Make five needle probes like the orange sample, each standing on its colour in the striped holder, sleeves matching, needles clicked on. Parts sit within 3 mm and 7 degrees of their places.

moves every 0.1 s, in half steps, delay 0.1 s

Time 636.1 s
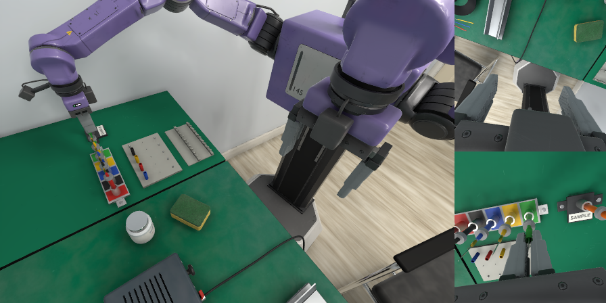C549 R408622372500600501443500582010e471541422 L540570303500600500430500571094e624517297

R500516500
hold
hold
hold
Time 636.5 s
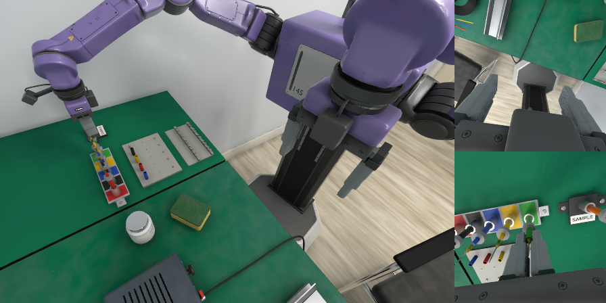C549 R408625372500600500443500582010e470543422 L540570303500600500430500571094e624517297

R500500500500500500510
hold
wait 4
R502500501
R510500508
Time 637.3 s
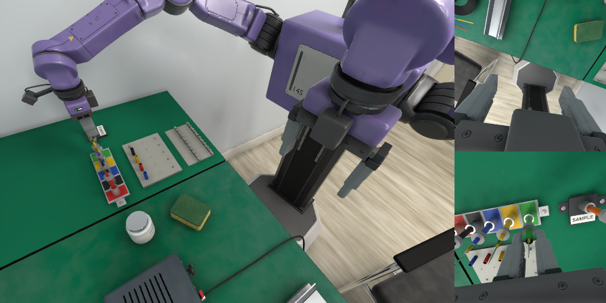C549 R408625372500600500443500582020e470543422 L540570303500600500430500571094e624517297

R523498514
R547498524
R572502525e519450552
R592516509e521452540
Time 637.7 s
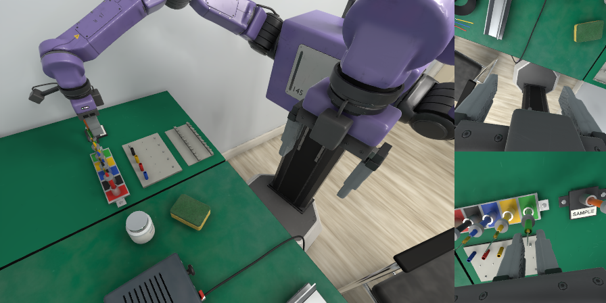C549 R414625375500600500443500582020e471538427 L540570303500600500430500571094e624517297

R603530487e519462519
R602544466e514478496
R594554457e508490482
R578562460e500504473
